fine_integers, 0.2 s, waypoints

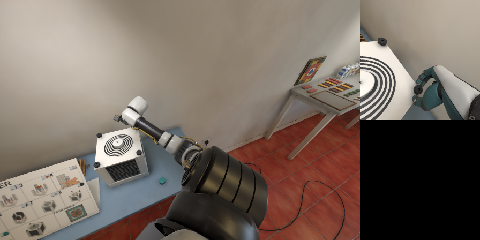R 521 -480 224, 0 0 -100, 92 -38 0, 31, tips 15 24 124, 24 70 125, 6 70 125, -10 40 66, -21 39 59. Base. Head -64 42. Camera 28 -81 795, 33 -66 -67, -90 -44 0
52065,-47984,22370,-26125,-17426,54,3095,1493,2372,12405,2355,6974,12526,612,6960,12522,-985,4025,6586,-2113,3942,5912,0,0,0,-11154,7336

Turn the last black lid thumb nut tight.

52120,-47955,22457,-21827,-22572,-13,3104,1489,2371,12478,2324,7000,12606,614,6951,12525,-990,3971,6588,-2078,3948,5925,12,-19,-3,-11129,7330
